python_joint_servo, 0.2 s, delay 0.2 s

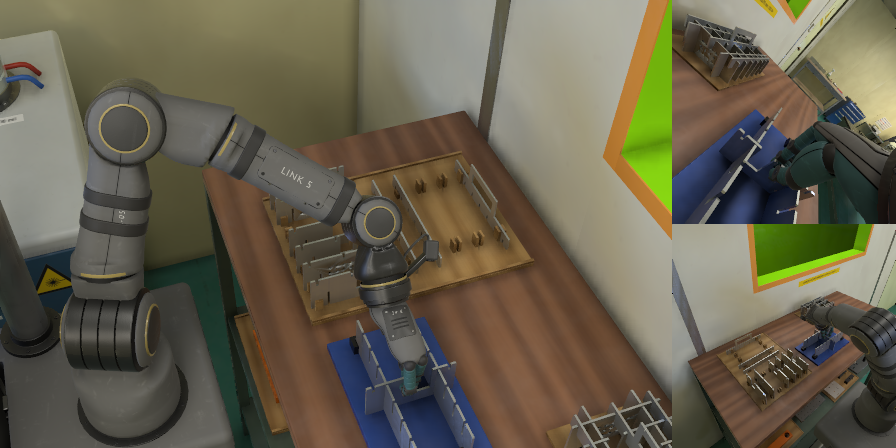R joints 112 -28 100 120 -18 49 95, 406 -138 69, 3 -8 -100, -6 -100 7, 2, tips 12 32 105, 18 45 106, 4 47 105. Torso joints 491. Base. Camera 116 -702 1015, 22 65 -72, 95 -32 0
arm.servo_j([1.961, -0.484, 1.741, 2.093, -0.310, 0.863, 1.664])
arm.gripper.move(0.002)
arm.move_thumb(0.012, 0.032, 0.105)
arm.move_index(0.018, 0.045, 0.106)
arm.move_middle(0.004, 0.047, 0.105)
torso.move(0.491)
base.move(0.000, 0.000, 0.000)

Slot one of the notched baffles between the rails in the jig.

arm.gripper.move(0.014)
arm.move_thumb(0.012, 0.027, 0.105)
arm.move_index(0.018, 0.057, 0.105)
arm.move_middle(0.004, 0.051, 0.105)
